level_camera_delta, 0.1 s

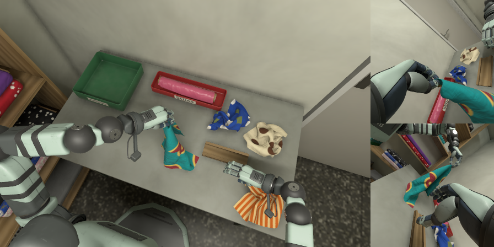R 170 809 156, -43 87 24, -75 -50 43, 60, tips 12 3 105, 18 76 105, 4 75 105, -10 76 102. L -61 643 291, 32 93 20, -78 38 -50, 0, tips 13 -37 102, 18 -49 105, 3 -47 104, -11 -44 102. Base. Camera 957, -1 91 41, 100 1 0

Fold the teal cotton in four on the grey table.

R500500500500500500501t500499500i500500500m500500500r500500500 L497469507502503496500t500492497i499508497m500501500r500500500 B500500500
